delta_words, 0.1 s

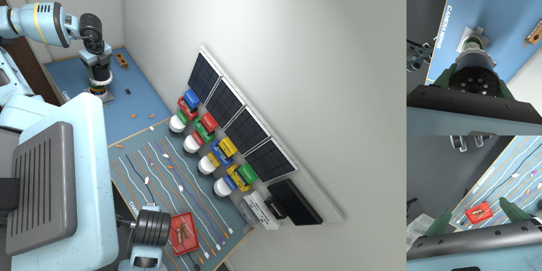R 44 690 14, 0 100 0, -2 0 100, 110. L -227 742 639, 1 100 1, 61 -2 79, 76. Base. Camera 940, 28 84 45, 95 -32 0

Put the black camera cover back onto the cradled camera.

R right 0 L left 25 down 16 away 6 tipaway 0 close 13 B500500500
